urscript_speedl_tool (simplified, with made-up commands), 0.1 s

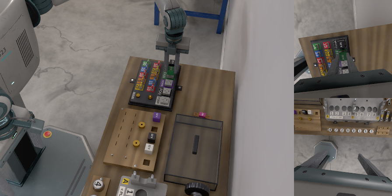R -302 769 415, 0 100 0, -32 0 -95, 128. L 104 1042 1018, 0 100 0, 98 0 -21, 27. Camera 1085, 0 77 64, 100 0 0

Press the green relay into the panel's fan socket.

right: speedl(in_tool([0.000, 0.000, 0.000, 0.00, 0.00, 0.00]), a=5)
right: rq_move(0)
left: speedl(in_tool([0.000, -0.001, 0.044, 0.00, 0.00, 0.00]), a=5)
left: rq_move(255)
